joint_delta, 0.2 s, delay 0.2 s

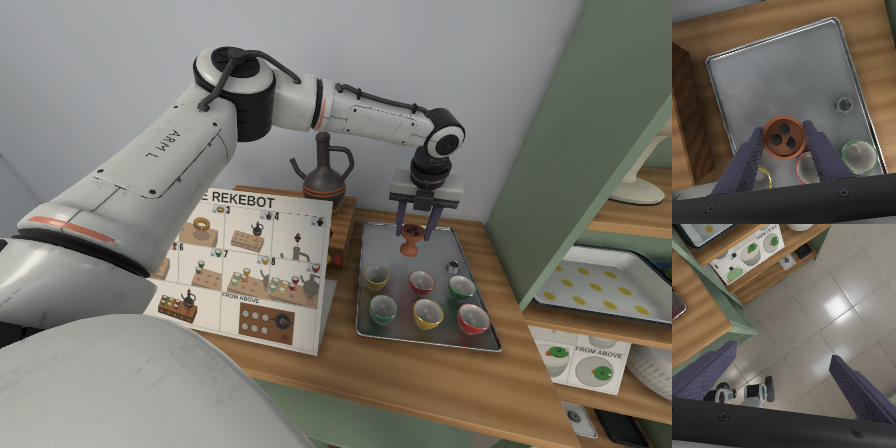R joints 144 68 -104 119 -68 106 -114, 366 -321 316, 25 -7 -97, -26 -97 0, 128. L joints 114 27 -123 76 103 -69 68, 613 216 126, 23 9 -97, 40 -91 1, 54. Torso joints 394. Base. Head 40 37. Camera 137 56 497, 61 52 -60, 65 -76 0

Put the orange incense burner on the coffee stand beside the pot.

R500500500500500500501500 L584653492624480446494490 B500500500
